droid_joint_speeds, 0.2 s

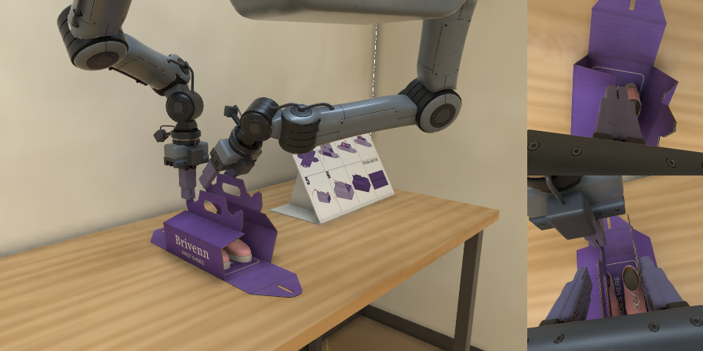R joints 22 23 -80 106 37 -63 -147, 434 10 186, 68 18 -71, 26 -97 0, 60. L joints 58 10 -79 59 -76 -29 -33, 509 56 136, 1 0 -100, 26 -97 0, 1. Torso joints 617. Base. Camera -553 415 450, 86 -46 -24, -47 -88 0

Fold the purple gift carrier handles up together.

[0.00, 0.00, 0.00, 0.00, 0.00, -0.01, 0.00, 0.36, 0.11, 0.07, -0.03, 0.20, -0.13, 0.08, 0.19, 1.00, -0.002, 0.000, 0.000, 0.00]
